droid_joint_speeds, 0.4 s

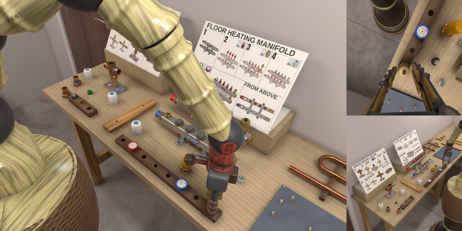R joints 68 20 38 90 0 32 14, 233 -506 64, 0 0 -100, 99 12 0, 47. Torso joints 312. Base. Camera -201 -558 760, 70 29 -65, 38 -92 0

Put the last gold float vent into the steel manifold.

[0.00, 0.03, 0.01, -0.02, 0.00, -0.01, 0.00, 0.95, 0.000, 0.000, 0.000, 0.000]
